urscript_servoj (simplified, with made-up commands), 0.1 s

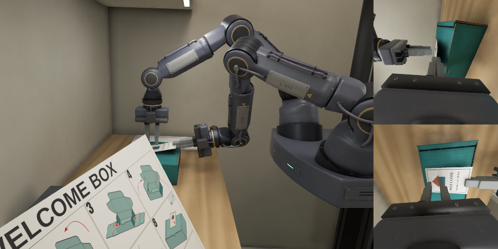R joints -27 64 -40 66 18 60 -88, 604 -136 905, 0 -1 -100, -100 9 0, 20. L joints -32 82 14 99 35 -85 59, 518 -129 894, 97 -10 -21, -21 2 -98, 0. Torso joints 550. Base. Camera 559 813 1222, -8 -96 -26, -100 7 4
right: servoj([-0.4759, 1.1245, -0.6977, 1.1507, 0.3073, 1.0430, -1.5303])
right: rq_move(209)
left: servoj([-0.5625, 1.4268, 0.2360, 1.7348, 0.6091, -1.4836, 1.0318])
left: rq_move(255)
set_torso([0.550])
set_base([0.000, 0.000, 0.0000])

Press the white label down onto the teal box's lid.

right: servoj([-0.4635, 1.1542, -0.6932, 1.1584, 0.3263, 1.0068, -1.5390])
left: servoj([-0.5624, 1.4261, 0.2367, 1.7352, 0.6097, -1.4826, 1.0312])
left: rq_move(254)
set_base([0.000, 0.000, 0.0001])
